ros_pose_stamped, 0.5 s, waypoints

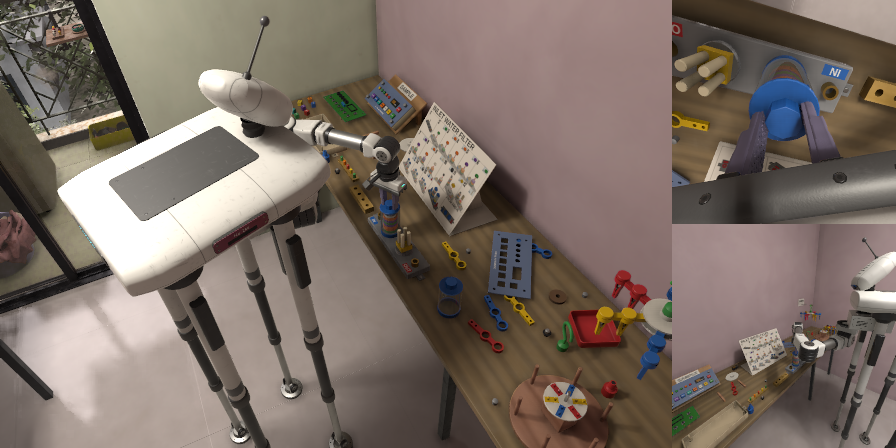R 581 -24 158, 2 0 -100, -17 98 -1, 34. Base. Camera -294 -949 1334, 41 58 -70, 76 -64 -10
pose: {position: {x: 0.5805, y: -0.0240, z: 0.1584}, orientation: {x: -0.087, y: 0.996, z: -0.003, w: 0.009}}
gripper: {position: 0.0336}
base: {forward: 0.0000, left: 0.0000, turn_left: 0.000}

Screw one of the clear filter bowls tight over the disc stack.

pose: {position: {x: 0.5777, y: -0.0218, z: 0.1584}, orientation: {x: -0.006, y: 1.000, z: 0.001, w: 0.007}}
gripper: {position: 0.0216}
base: {forward: -0.0001, left: 0.0000, turn_left: 0.000}
